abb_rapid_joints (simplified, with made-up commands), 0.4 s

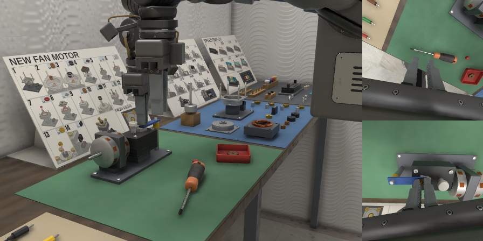R joints 100 -4 -108 74 -74 15 156, 551 2 108, 0 0 -100, -21 98 0, 7. L joints 119 29 -106 135 -71 16 -149, 390 186 195, 0 0 -100, 27 -96 0, 18. Torso joints 750. Base. Camera 57 739 345, 45 -85 -26, -89 -46 -1
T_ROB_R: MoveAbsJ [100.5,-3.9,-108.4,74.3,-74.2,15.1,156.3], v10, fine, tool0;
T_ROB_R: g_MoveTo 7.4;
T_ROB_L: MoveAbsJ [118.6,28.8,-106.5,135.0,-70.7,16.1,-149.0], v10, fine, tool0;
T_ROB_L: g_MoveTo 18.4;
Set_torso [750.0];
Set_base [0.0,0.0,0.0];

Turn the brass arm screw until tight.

T_ROB_R: MoveAbsJ [100.3,-3.9,-108.2,74.2,-74.4,14.9,157.4], v10, fine, tool0;
T_ROB_R: g_MoveTo 18.4;
T_ROB_L: MoveAbsJ [118.6,28.7,-106.5,135.0,-70.7,16.2,-149.0], v10, fine, tool0;
